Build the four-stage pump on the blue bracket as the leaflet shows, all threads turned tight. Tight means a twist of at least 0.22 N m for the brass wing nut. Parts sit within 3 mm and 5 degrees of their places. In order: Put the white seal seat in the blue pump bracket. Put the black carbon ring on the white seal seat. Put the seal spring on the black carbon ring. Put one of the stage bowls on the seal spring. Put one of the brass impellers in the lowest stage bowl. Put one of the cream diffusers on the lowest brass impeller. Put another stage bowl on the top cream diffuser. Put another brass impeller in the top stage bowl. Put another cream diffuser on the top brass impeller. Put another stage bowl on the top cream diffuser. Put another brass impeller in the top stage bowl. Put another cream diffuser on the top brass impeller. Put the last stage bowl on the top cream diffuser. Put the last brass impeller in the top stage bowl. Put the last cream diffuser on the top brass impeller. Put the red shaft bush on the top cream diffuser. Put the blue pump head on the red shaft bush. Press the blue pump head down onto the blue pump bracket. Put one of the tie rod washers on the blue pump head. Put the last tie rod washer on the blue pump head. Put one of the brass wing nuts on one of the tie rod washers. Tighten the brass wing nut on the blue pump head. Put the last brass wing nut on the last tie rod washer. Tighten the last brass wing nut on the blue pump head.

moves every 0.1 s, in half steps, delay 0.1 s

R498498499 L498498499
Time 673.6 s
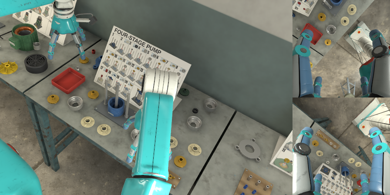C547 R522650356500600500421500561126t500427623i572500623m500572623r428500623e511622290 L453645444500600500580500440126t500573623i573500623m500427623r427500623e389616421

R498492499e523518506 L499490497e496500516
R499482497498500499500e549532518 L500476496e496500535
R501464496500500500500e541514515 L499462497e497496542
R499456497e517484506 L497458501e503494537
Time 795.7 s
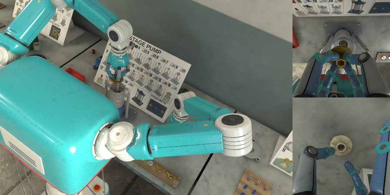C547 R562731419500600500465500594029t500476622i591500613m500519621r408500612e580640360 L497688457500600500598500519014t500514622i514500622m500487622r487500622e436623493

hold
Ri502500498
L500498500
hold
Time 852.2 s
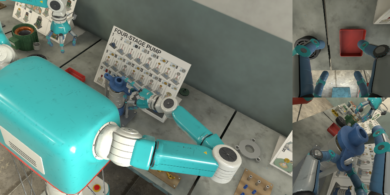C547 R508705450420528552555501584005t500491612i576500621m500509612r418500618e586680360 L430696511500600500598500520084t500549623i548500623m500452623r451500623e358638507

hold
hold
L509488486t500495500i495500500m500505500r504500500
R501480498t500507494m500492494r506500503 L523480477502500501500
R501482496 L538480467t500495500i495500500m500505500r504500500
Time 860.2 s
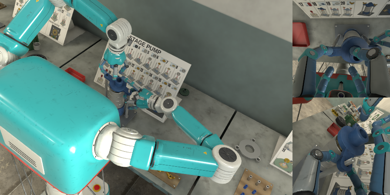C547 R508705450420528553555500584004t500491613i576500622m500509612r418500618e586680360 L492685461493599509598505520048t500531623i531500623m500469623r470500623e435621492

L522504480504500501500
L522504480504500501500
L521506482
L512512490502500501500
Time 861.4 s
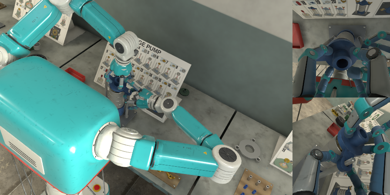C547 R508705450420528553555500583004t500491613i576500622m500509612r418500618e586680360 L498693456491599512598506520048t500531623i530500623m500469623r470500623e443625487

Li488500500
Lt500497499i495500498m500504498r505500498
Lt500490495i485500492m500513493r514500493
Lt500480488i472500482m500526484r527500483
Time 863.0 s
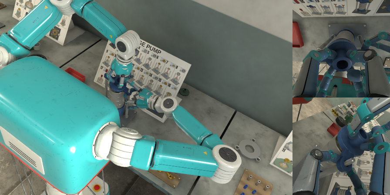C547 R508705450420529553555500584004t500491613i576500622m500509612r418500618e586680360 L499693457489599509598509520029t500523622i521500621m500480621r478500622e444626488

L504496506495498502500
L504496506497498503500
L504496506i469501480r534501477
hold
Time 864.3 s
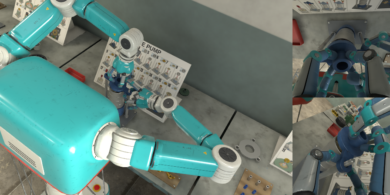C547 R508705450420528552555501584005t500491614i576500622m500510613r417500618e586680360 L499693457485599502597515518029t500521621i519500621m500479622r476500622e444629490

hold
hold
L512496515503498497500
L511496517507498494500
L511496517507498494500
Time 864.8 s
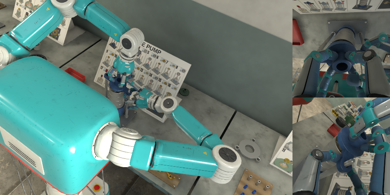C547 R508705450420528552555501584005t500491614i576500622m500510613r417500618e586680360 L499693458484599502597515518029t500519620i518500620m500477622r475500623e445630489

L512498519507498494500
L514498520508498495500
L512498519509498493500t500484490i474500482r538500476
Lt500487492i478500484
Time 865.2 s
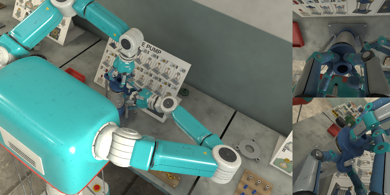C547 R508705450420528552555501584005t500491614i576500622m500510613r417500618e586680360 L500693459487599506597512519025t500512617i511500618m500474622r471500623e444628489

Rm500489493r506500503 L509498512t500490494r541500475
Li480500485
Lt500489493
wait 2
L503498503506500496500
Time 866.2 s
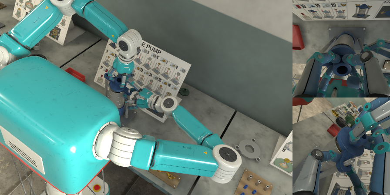C547 R508705450420528552555501584004t500491615i576500622m500508613r418500618e586680360 L500693459490599511598507520025t500512618i511500618m500474622r471500623e444626488

R501472498 L482500472508500495500m500536478
L478500466506500496500t500487491r539500476e497480484
L475500463505502498500m500536477r540500475
L481500470497502501500
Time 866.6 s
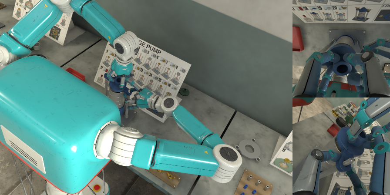C547 R508705450419528552554502584004t500490615i576500622m500508614r418500618e586680359 L499693458494598516598502522026t500515619i513500618m500476622r472500623e443623486

L492502480489502507500
L499502487486502510500
L500500494486502510500
Rt500510492m500490492 L504500500486502510500
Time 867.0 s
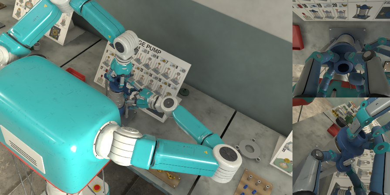C547 R508705450420529552555501584004t500491615i576500622m500508614r418500618e586680359 L499693458491599511598507521026t500517619i514500618m500478621r472500623e443625488

L508500503488502509500
L502500494497502501500
L497500486507500494500t500485492i478500485m500534477
L491500479512500491500
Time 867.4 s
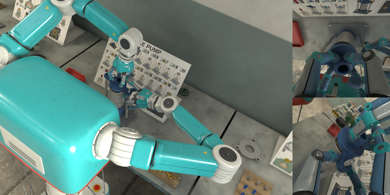C547 R508705450420529552555501584003t500491615i576500622m500508614r418500618e586680360 L499693459487599506597512520026t500516618i513500618m500477622r471500624e444627489

L486500474514502492500
L484500469513502494500
L481500463511502493500t500483490i476500484m500533479
L481502463
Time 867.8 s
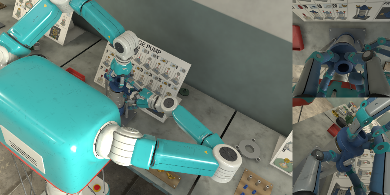C547 R508705450419528552554502584003t500491615i576500622m500507614r418500618e586680359 L499693458494599516598503521027t500518620i514500619m500478621r472500623e442623486

L483502466500502500500
hold
hold
R501474498 L487500472494502504500
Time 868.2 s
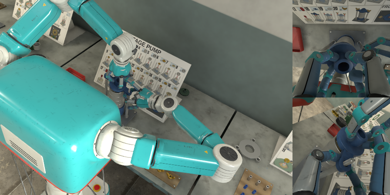C547 R508705450419529552554502584003t500491615i576500622m500507614r418500618e586680359 L499693458496598519598499521027t500519621i515500620m500479621r473500623e442622485

L488500474491502507500
R501476498 L491498478490502509500
R501478498 L492498480491502507500t500485492i480500487m500525486r531500484
L494498483t500495497i493500496m500510496r512500496
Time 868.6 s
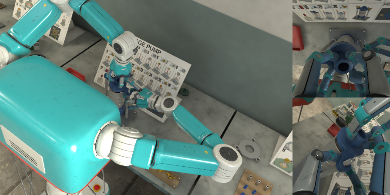C547 R508705450419528552555501584003t500491615i576500622m500507614r418500618e586680359 L499693458493599515598504521027t500519620i515500619m500478621r472500623e443624487

L495498483t500501500i501500500m500499500r499500500
Lt500503501i502500501m500499500r498500500
L495496485497502501500t500503500i502500500m500498499r497500499
L497488490t500503500i501500499m500497500r495500500
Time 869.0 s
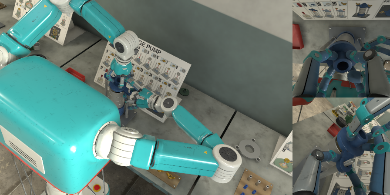C547 R508705450420529552555501584003t500492615i576500622m500507614r418500618e586680360 L499693457492599513598505521033t500523622i520500621m500476622r471500623e443624487

L499480491m500497500r498500500
L502472490t500501499
L498472493i498500499
L487478506499500502500t500501500i503500500m500499500
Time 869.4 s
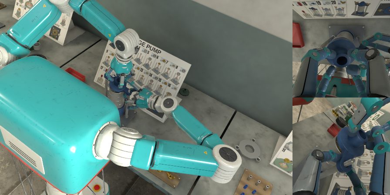C547 R508705450420529552555501584002t500492615i576500622m500507614r418500618e586680360 L499689456492599512598506520038t500525621i521500620m500474622r468500623e443623486

L472484519497500503500t500503502i507500502m500497501r501500500
L465486526494500504500t500504502i508500503
L464488523494500504500t500500502i501500503m500502501r504500500
L470496517t500497501r505500500
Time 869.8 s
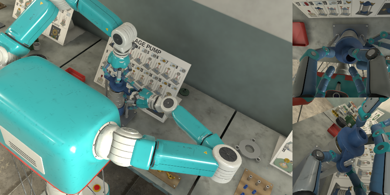C547 R508705450420529552555501584002t500492615i576500622m500507614r418500618e586680360 L494686459490599509598508520043t500528622i526500622m500472622r469500623e438622490

L476504513i496500501m500504501r505500500
L481508510t500495500i494500500m500504500r505500500
L481510510t500495500i494500500m500505500r505500500
L481510510t500495500i494500500m500505500r505500500
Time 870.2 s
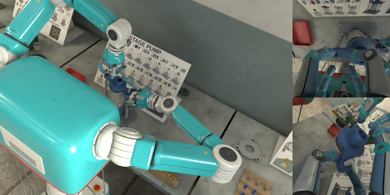C547 R508705450420529552555501584002t500492615i576500622m500507614r418500618e586680360 L489688463489599508598509520035t500524623i523500624m500476623r475500623e433623495

L482508508t500495500i494500500m500505500r505500500
L488504504t500495500i494500500m500505500r506500500
Lt500495500i494500499m500505500r506500500
Lt500495500i493500499m500505500r506500500
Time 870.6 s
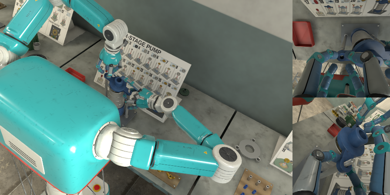C547 R508705450420529552555501584002t500492615i576500622m500507614r418500618e586680360 L486690465489599508598509520024t500518623i517500624m500481623r480500623e431623497

Lt500495500i494500500m500505500r506500500
Lt500495500i495500500m500506500r506500500
L497496497t500495500i495500500m500506500r506500500
Lt500495500i494500500m500506500r506500500
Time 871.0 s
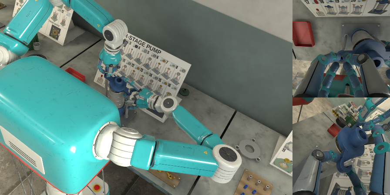C547 R508705450420529552555501584002t500492615i576500622m500507614r418500618e586680360 L486690465489599508598510520012t500512623i510500624m500486624r487500624e431623497

Lt500495500i494500500m500506500r506500500
Lt500495499m500506499r507500499
L497498497t500495499i497500498r505500499
L498502495t500494497i491500495m500508496r508500496
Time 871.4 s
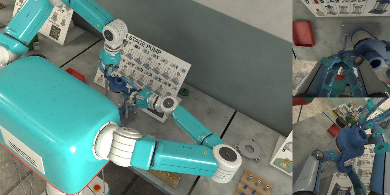C547 R508705450420529552555501584002t500492615i576500622m500507614r418500618e586680360 L486690465489599508598510520003t500508624i507500625m500491624r492500624e431623497

L498506495i490500495m500508496
L498506495m500508496r508500496
L497506497i491500496
L497504497
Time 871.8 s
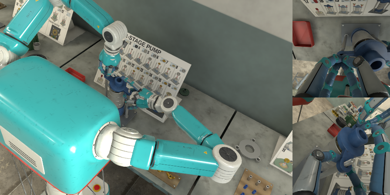C547 R508705450420529552555501584002t500492615i576500622m500507614r418500618e586680360 L486691465489599508598510520002t500507624i506500624m500492624r493500624e431624497

L494508498i492500496
L494512498t500495497
L494514498e500500500
L492518499i493500496m500507496r507500496
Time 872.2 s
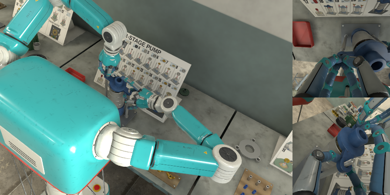C547 R508705450420529552555501584002t500492615i576500622m500507614r418500618e586680360 L486691465489599508598509520002t500508624i505500624m500492624r493500624e431624497

L492522499t500495497
L491526501t500491495i487500493m500513493r513500492
L491528501t500481487i473500480m500526481r526500480
L489532502t500473479i464500466m500536467r536500466
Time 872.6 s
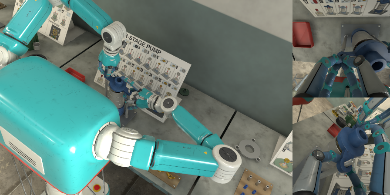C547 R508705450420529552555501584002t500492615i576500622m500507614r418500618e586680360 L486692465490599509598508520000t500507623i505500623m500493623r494500623e431623497

L489532502t500473479i463500466m500536467r536500466
Lm500535468
Lt500474480i464500467
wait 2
L489532502
R504476501 L490534505
R504474501
L489536507
R502472501 L488536509
hold
R504472501 L488538509498498506500
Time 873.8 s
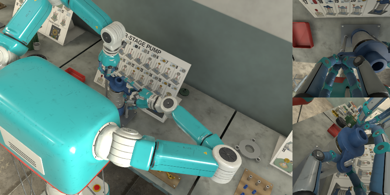C547 R508705450420528552555501584002t500492615i576500622m500508614r418500618e586680360 L486692465491599509598507520000t500506622i504500622m500494622r495500623e430623497

hold
hold
hold
hold
R502472501498502499500 L490536511495500507500
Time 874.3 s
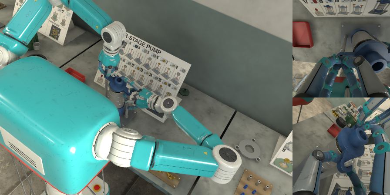C547 R508705450419528552555501584002t500492615i576500622m500508614r418500618e586680360 L486692465490599508598508520000t500506622i504500622m500494622r495500623e430623497

R503472499494500500500 L493536512492500510500
R503472499490500498500t500508494m500490493 L495536513490498509500
R503472499489500500500i504500498m500490493r499500500 L497534514490498509500
R503472499489500500500i506500497m500491493r496500498 L496534516490500509500r535500467
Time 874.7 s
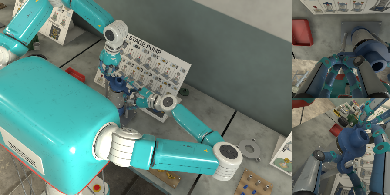C547 R507705449420532550555507583002t500494615i576500622m500508615r422500621e587678361 L486692466487599502597512520000t500505622i504500622m500494622r495500623e431625498

R503474499490500498500t500505495i510500495m500492494r491500495 L498534516492500510500
R503474499494500498500t500504496i511500493m500493495r490500494
Ri511500493m500492495r490500493
Rt500503497i506500496m500492495r494500496 L497508497i463500465
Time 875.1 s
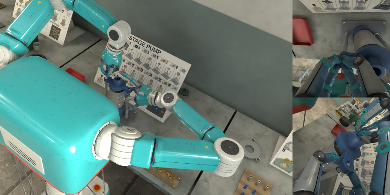C547 R507702449419535548554512583000t500496613i587500616m500507614r413500616e587674362 L486695468482598498597518519000t500506623i504500623m500494622r496500622e432629500

Rm500493495r498500498
Rt500503497m500494495r499500499
Ri501500499m500494495r499500499
hold
R503496499501502498500 L497500497t500476482i466500469m500533472r531500473
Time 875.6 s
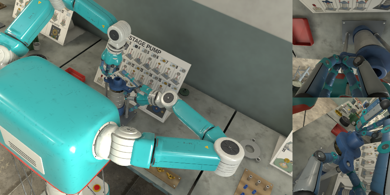C547 R507702449419535548554512583000t500496613i591500613m500506614r409500612e587673362 L486695468482598498596518519000t500506623i504500623m500494622r496500622e432629500

R503500499506500496500i501500499 L497492497t500482488i473500479m500525481r523500482
R503502499508500495500 L492484497500500494500t500489493i482500488m500517489r515500490
R503502499506500496500m500494495 L489476496501500485500t500496497i492500495m500507496r506500496
R503504499506500496500m500493495 L486474497502500484500t500498498i495500497m500504498r504500498
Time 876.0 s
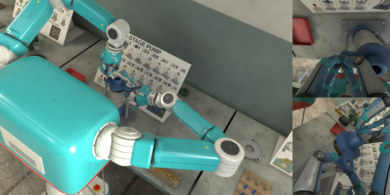C547 R507702450420535549555507583000t500496612i592500612m500506614r408500612e587674362 L485693468485599498597515519000t500507623i505500624m500493623r494500623e431628501

R504506500506500496500i499500501 L489474496504500484500
R504508500506500496500t500506496i496500503m500490493r503500503 L491476497504498484500m500505497
R504510500506502496500i495500504m500491493r505500504 L490476498502498484500r505500497
R503510499503502497500t500500497i498500501m500497495r503500502 L492484499
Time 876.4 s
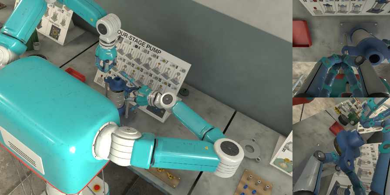C547 R508703450422535551555501584000t500497612i590500614m500504613r410500614e587674362 L483688468499600500598501520003t500508623i506500624m500492623r493500623e421624502

R503510497t500490500i504500497m500509498r497500497
R503510497t500484499i507500494m500516498r492500494
R501508496t500484500i507500495m500517499 L501498498m500505497
hold
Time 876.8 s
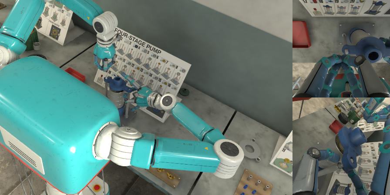C547 R508705450422535552555500583016t500485611i593500611m500514611r407500611e587675361 L483687468500600500598500520003t500508623i506500624m500492623r493500623e420623503

Rt500496500m500505501
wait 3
Li495500497
Lt500499500i501500500m500501500r502500500
L500498500i501500500
Li499500500r502500500
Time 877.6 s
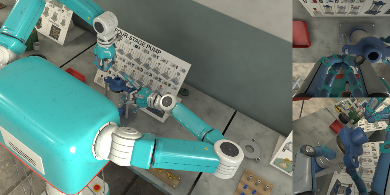C547 R508705450422535552555500583031t500478611i596500608m500522612r404500609e587675361 L483687468500600500598500520005t500509624i507500624m500491624r493500624e421624503

Lt500497499m500503499
hold
Lt500498499m500502499r503500499
R498496499t500499500m500501500 Lt500498497i495500496m500504497r506500496
R498492499 Li494500496r507500496
R498484499499500497500
R496474500496500492500
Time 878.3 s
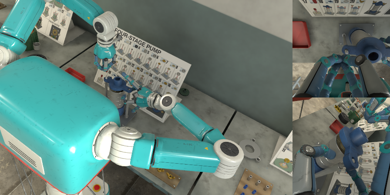C547 R508705450422535552555500583032t500477611i596500608m500523612r404500609e587675361 L483688468500600500598500520005t500509622i506500623m500491623r494500623e421624503

R493470502495500492500 Lt500497499
R495470502495500492500 Lm500504498
R496472500495500492500
R496470500493500489500
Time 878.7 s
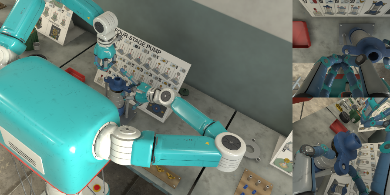C547 R507700451424541550555500583032t500477611i596500608m500523612r404500609e587667364 L483688468500600500598500520005t500509622i506500623m500491623r494500623e421624503

R496476500
R496486500497498497500
hold
hold
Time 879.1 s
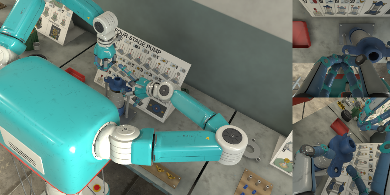C547 R507696451426547549555500583032t500477611i596500608m500523612r404500609e586661366 L483688468500600500598500520005t500509623i506500623m500491623r494500623e421624503

Rt500505500m500494500
hold
Rt500505500
Rt500504500m500494499 Lm500505498
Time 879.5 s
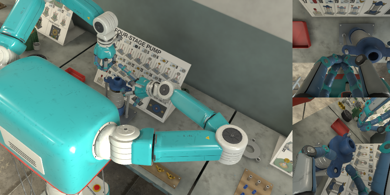C547 R507696451426547548555500584025t500481611i596500608m500519612r404500609e586661366 L483688468500600500598500520005t500509623i506500623m500491623r494500623e421624503

Rt500504500m500494500
Rt500504500m500494500
Rt500504500m500495500
Rt500505500m500494500
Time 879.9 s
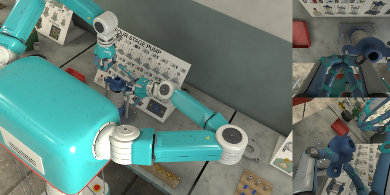C547 R507696451426547548555501584014t500486611i596500608m500513612r404500609e586661366 L483688468500600500598500520004t500509623i506500623m500491623r494500623e421624503

Rt500505500m500494500 Lt500496498
Rt500505500m500494500
Rt500505499m500494499
Rt500505500m500496499
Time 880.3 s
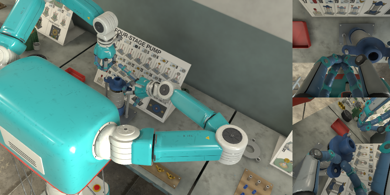C547 R507696451426547548555501584002t500491611i596500608m500507612r404500609e586662366 L483688468500600500598500520004t500509622i506500623m500491623r494500623e421624503

Rt500502499m500497498 Lt500497499
Rt500503498i497500502m500495497r503500502
R501500498i496500504r504500503
R501504498i495500504m500495497r505500504
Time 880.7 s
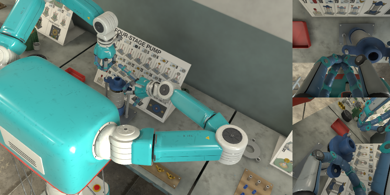C547 R507696451426547548555500584000t500494611i595500610m500504612r406500610e586662366 L483688468500600500598500520004t500509623i506500623m500491623r494500623e421624503

R498506499503500499500i495500504r504500503
R498504499503500497500r504500503
R499504497505500498500i496500503r504500503
R499504497505500498500t500503498m500494496
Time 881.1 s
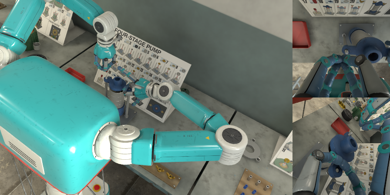C547 R507697451427547549555498584000t500494611i590500614m500504612r411500614e586662366 L483688468500600500598500520004t500509623i506500623m500491623r494500623e421624503

R499506497505500498500i496500503r504500503
R499510497504500495500t500504497i496500503m500493495r505500503
R500512496503500497500i496500503r505500503
R500514496503500497500m500493495r505500503 Lt500496498
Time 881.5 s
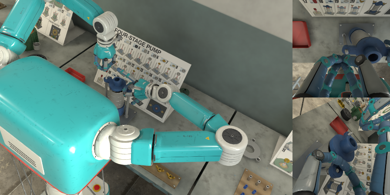C547 R506697451428546551555493583000t500495611i586500617m500504611r415500617e586662365 L483687468500600500598500520004t500509623i506500623m500491623r494500623e421624503

R500516496501500496500t500504497r506500503
R498504499505500498500
R496500499505500498500r505500502
hold
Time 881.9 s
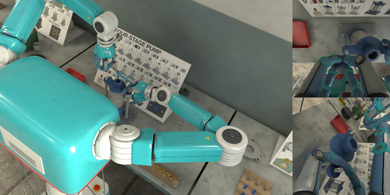C547 R506700451429546553555490583000t500495611i584500618m500504611r421500620e586662365 L483688468500600500598500520004t500509623i506500623m500491623r494500623e421624503

R499498497
hold
Rr501500501
Rt500502499i502500499m500496498r499500500
R500498500i503500498r495500498 Li494500497
R500494500t500500499i504500497m500499498r494500497 L486498510t500500499i498500498m500502498r502500498
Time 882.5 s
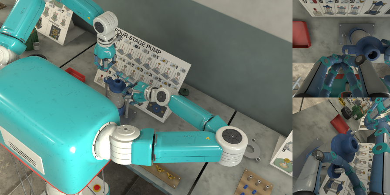C547 R506700451429546553555489583000t500495611i584500618m500504611r424500621e586662365 L483687468500600500598500520004t500509623i506500623m500491623r494500623e421624503

R499486497t500493500i503500497m500507499r489500494 L462498527t500512501i512500501m500490501r489500501
R496476499t500486501i510500492m500516500r489500493 L440500546t500523501i527500501m500476501r474500501
R496468499t500485500m500517500r489500492 L425504560501500498500t500525500i530500500m500473500r470500500
R509468493498498493500t500490500r492500494 L418506566t500518500i522500500e399512527
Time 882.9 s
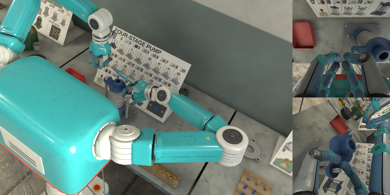C547 R506697451429546553555490583015t500485612i589500615m500513611r412500615e586660364 L474688475500600500598500520033t500524624i521500624m500478624r480500624e407625508

R529474479495496483500i506500495r493500494 L416506567t500509499e395514519
R541482468494494475500t500499500i503500497 L416508567e397522513
R545490465493492472500i503500497m500501500 L416508567t500500499r499500500e397526507
R545498465491490471500r498500498 L428506557t500499500
